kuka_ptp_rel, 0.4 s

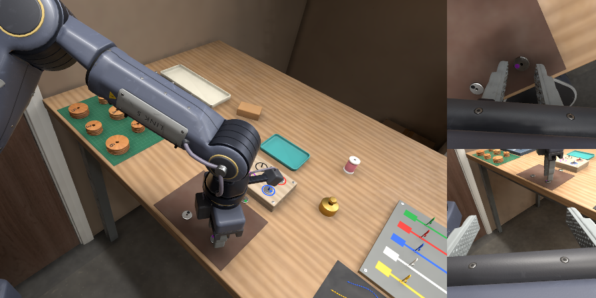R joints -1 37 -4 92 56 81 52, 463 -26 147, -20 94 -26, 98 22 2, 110. L joints 47 35 49 89 131 -72 34, 484 356 31, 0 0 -100, 34 -94 0, 33. Torso joints 386. Camera 471 54 536, 0 73 -69, 99 11 12

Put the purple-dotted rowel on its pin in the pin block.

L: PTP_REL {A1 0.17, A2 0.97, A3 -0.78, A4 0.89, A5 -0.95, A6 1.66, A7 0.54}
